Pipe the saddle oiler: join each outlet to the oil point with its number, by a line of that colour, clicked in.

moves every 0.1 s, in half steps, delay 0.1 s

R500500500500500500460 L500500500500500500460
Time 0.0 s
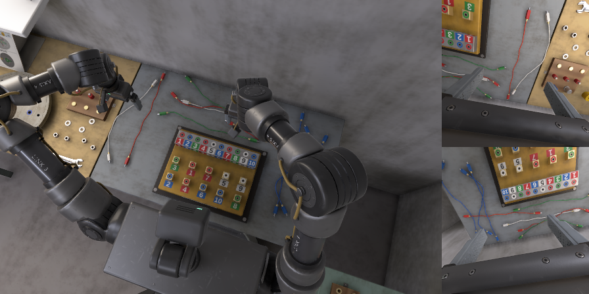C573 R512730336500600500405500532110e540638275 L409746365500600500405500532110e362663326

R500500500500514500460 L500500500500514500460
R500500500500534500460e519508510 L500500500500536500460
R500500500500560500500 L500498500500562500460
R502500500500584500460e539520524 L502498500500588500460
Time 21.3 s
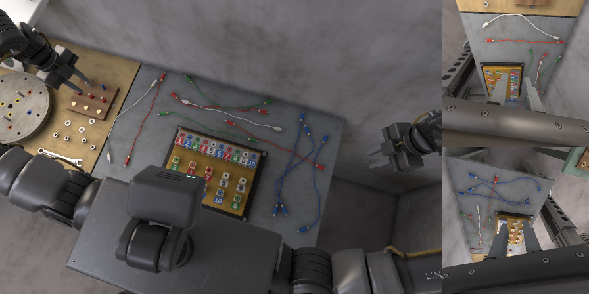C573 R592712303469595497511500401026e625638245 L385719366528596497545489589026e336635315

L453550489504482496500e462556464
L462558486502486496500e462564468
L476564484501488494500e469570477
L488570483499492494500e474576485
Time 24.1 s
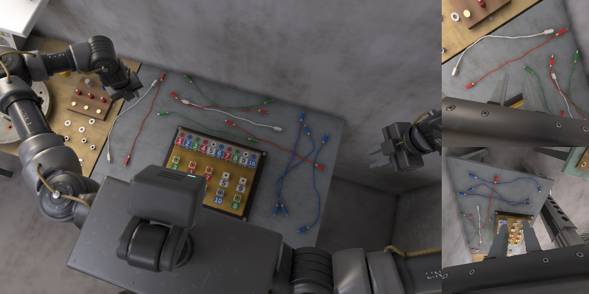C573 R592713303469595496511500401026e625638245 L410763381495599513589498546026e361670353

L495490511505504506500e509488505
L497494506
hold
hold
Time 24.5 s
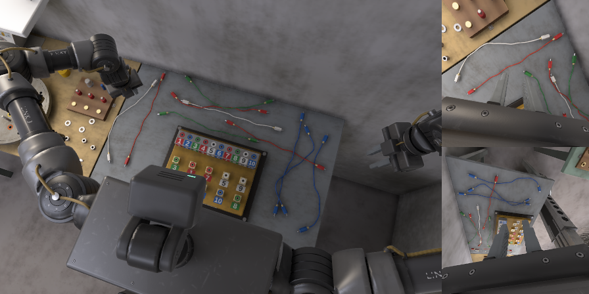C573 R592713303469595496511500401026e625638245 L409762382493599515590500544026e362669353

L502502502500500502500
L507506509504502504500
L514514521508506503500
L526528537515510506500
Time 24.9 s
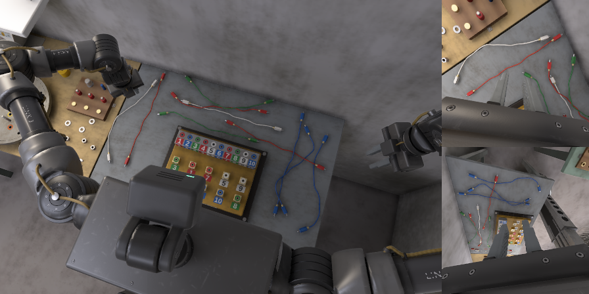C573 R592713303469595497511500401026e625638245 L410763384491598518590500543026e365670355

L538542554521514510500
L549552565527516511500
L558554570531516511500
L568554567534510512500e596544534
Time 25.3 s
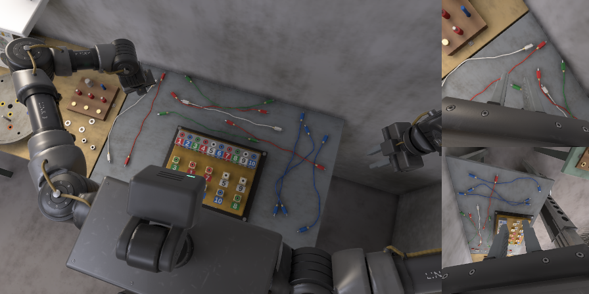C573 R592713303469595497511500401026e625638245 L420773397487592536594500533026e378677361

L575550560534502512500
L584546553533494510500
L587544545531488511500
L595542538527480509500
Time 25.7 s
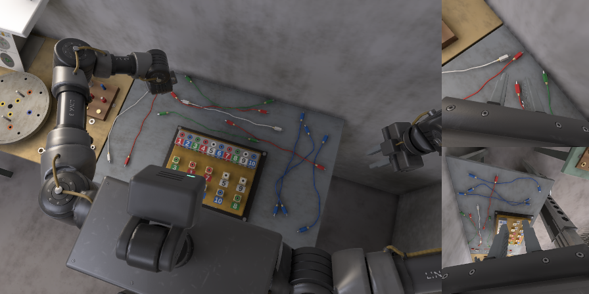C573 R592713303469595497511500401026e625638245 L438784409477579556593501537026e403688366

L596540534523474510500
L594540528519472508500
L583542523517474508500
L558542516513480507500
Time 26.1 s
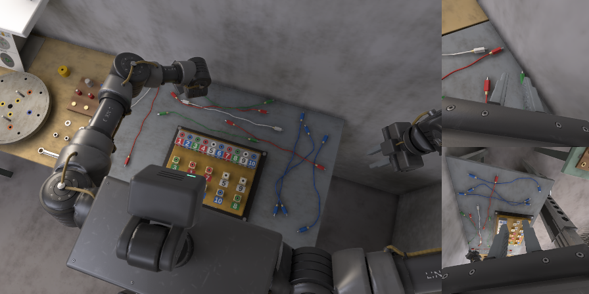C573 R592713303469595496511500401026e625638245 L454792415463571560585501552026e435702361

L535540510509488505500
L515532506504494502500
L504522502
L498512500
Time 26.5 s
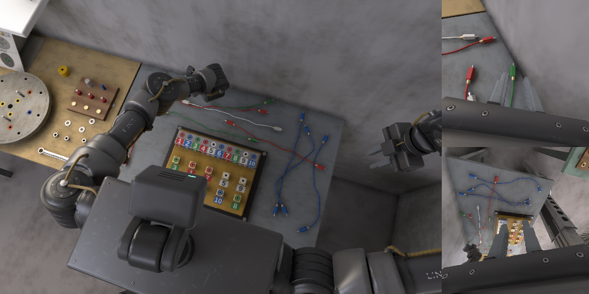C573 R592713303469595497511500401026e625638245 L459799416458568560582501557026e447710353

hold
hold
hold
L493506509
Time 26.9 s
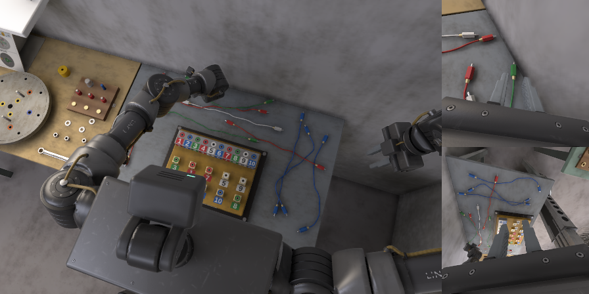C573 R592713303469595496511500401026e625638245 L459799416458568560582500557026e447710353

L484516520
L475526529
L473532533
L481534526
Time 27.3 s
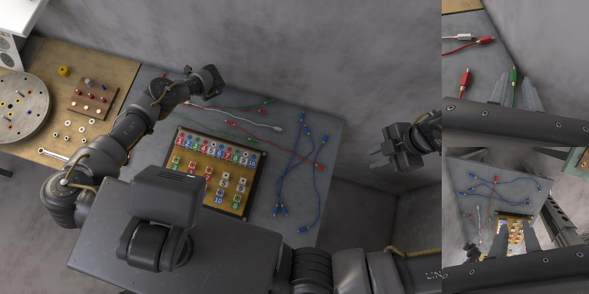C573 R592713303469595496511500401026e625638245 L454805422458568560582501557026e448715351

L490532515
L497526506
L498518502e510522479
L498512502e501512492
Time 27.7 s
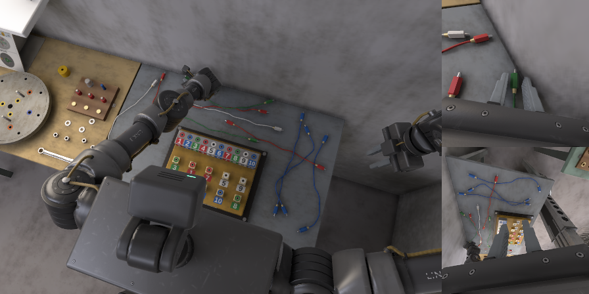C573 R592713303469595497511500401026e625638245 L454809423458568560582500557026e452721344

Le498504500
hold
L498502502
hold
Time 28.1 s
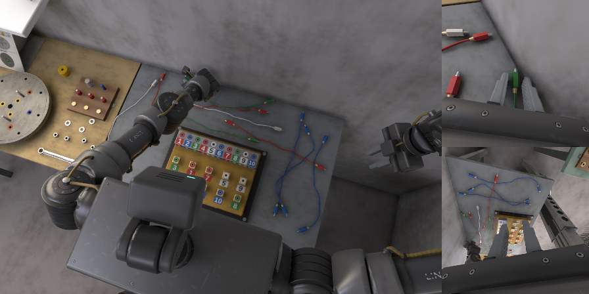C573 R592712303469595497511500401026e625639245 L453810424458568560582500557026e452722345

L498502502500500500474
hold
hold
hold
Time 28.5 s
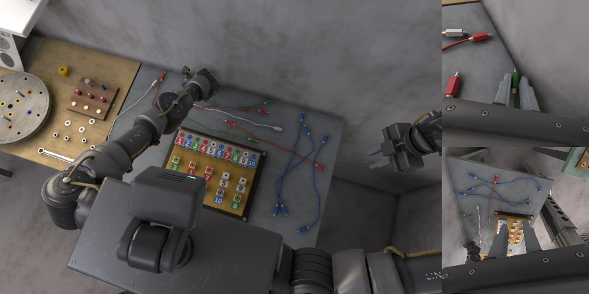C573 R592713303469595497511500401026e625639245 L453810424458568560582500557014e452722345

hold
hold
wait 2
L498494500
L500486498
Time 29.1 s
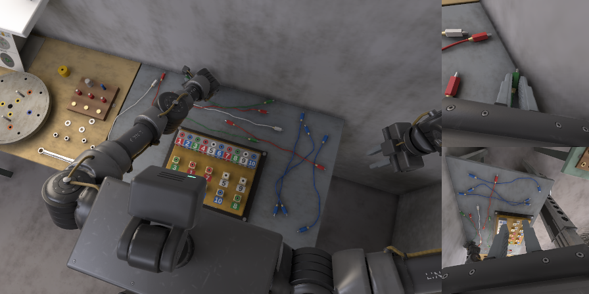C573 R592713303469595497511500401026e625639245 L453809424458568560582500557013e451721345

L502470496498500498500
L503460492496498496500
L510458479489494493500
L518466464483492488500
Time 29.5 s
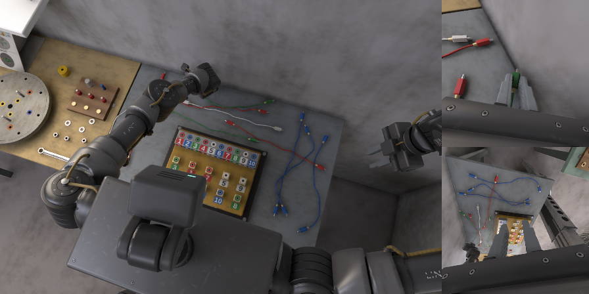C573 R592713303469595496511500401026e625639245 L454803422459571557581500558013e445713353

L527474451478490482500
L532482442474486479500
L536486438471486477500
L535488436471486477500
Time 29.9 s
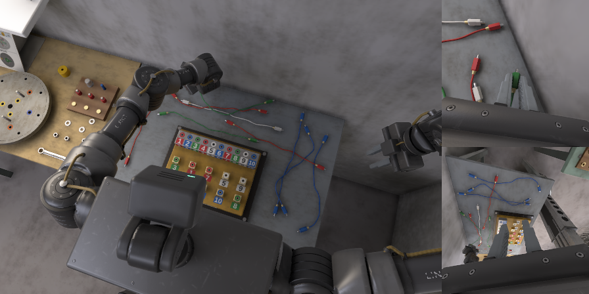C573 R592713303469595496511500401026e625639245 L461798411466584541576499565013e439706358

L537486436471486475500
L537486434471484475500
L537486430473486475500
L538484425473486473500e465484514
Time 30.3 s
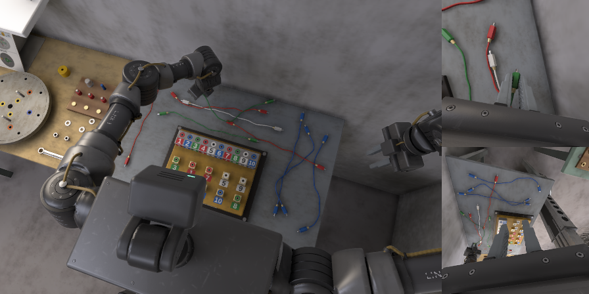C573 R592713303469595496511500401026e625639245 L468795397478595522569499572013e434704361

L540480421473486471500e462474516
L541476417475486471500e460470516
L543474413475486471500e455470515
L543474411475486471500e457478513
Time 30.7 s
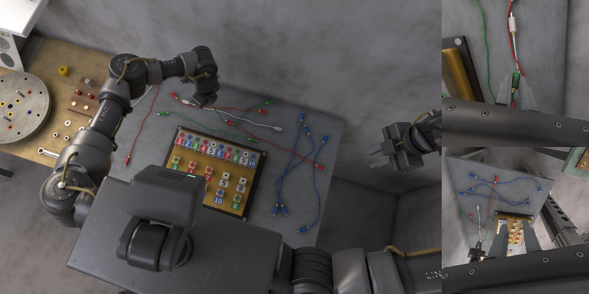C573 R592713303469595496511500401026e625638245 L478790379499600502561499579013e425698364

L541472413475486471500
L543474413476486468500
L539476417478486468500
L538480423478486468500
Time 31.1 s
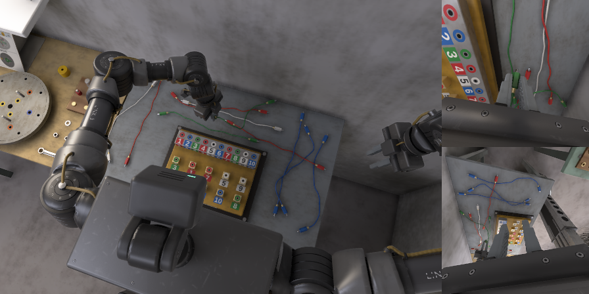C573 R592713303469595496511500401026e625638245 L485786364518598489554499584013e415700364

L537484432480484468500
L534486438482484468500
L532488438482484468500
L532488440482484468500
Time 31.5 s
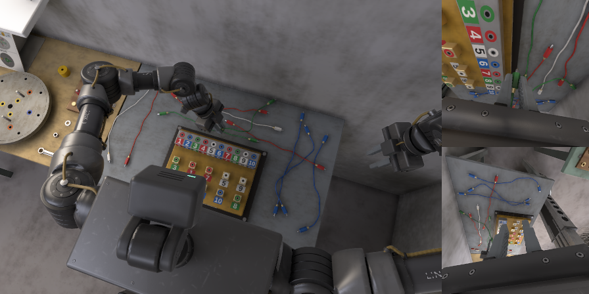C573 R592713303469595496511500401026e625638245 L493782349544588480542500591013e404708361

L532490442484486467500
L532494446487486469500
L531502456491488475500
L532510464494492481500
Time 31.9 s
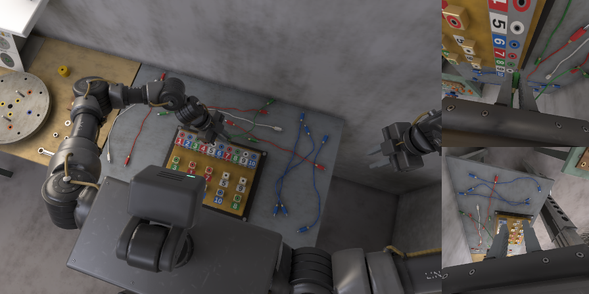C573 R592712303469595497511500401026e625638245 L499782338562576478534500594013e396718354

L532518476497496488500
L529524485
L521522490
L513514495
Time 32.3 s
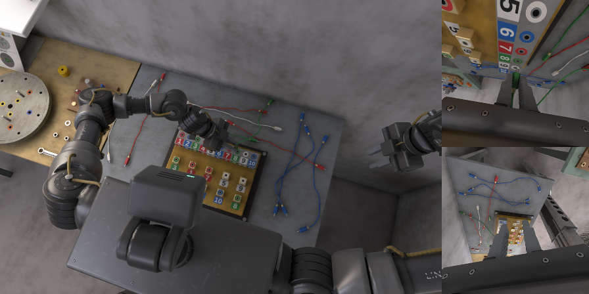C573 R592713303469595496511500401026e625638245 L505786335564573478533500594013e398724351

L506506497
hold
hold
hold
hold
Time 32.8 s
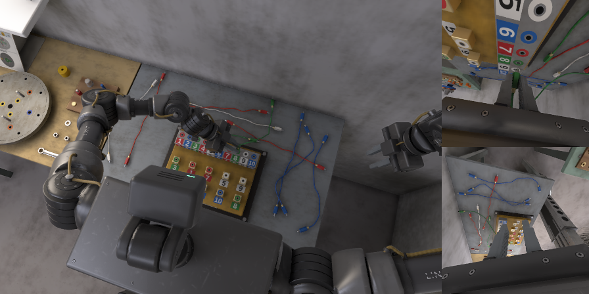C573 R592713303469595496511500401026e625638245 L505786335564573478533500594013e399724351

L498508502
L498518502
L498518500
L500514500
L500514500
